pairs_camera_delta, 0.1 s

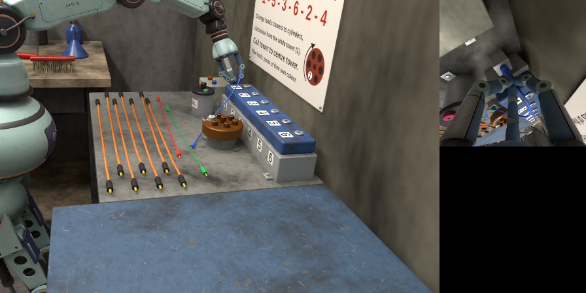R 54 -234 1546, 33 93 14, 74 -16 -66, 3, tips 0 -8 145, 9 6 146, -8 5 147. Base. Camera 552, 8 -90 -42

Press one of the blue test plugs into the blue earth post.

position x=-1 y=+10 z=+6 rotation rx=-0.1 ry=-0.1 rz=+0.2 grip=-3 thumb thumb_x=+0 thumb_y=+9 thumb_z=-5 index index_x=-13 index_y=-8 index_z=-9 middle middle_x=+14 middle_y=-9 middle_z=-9 | base forward=+0 left=+0 turn_left=+0.0
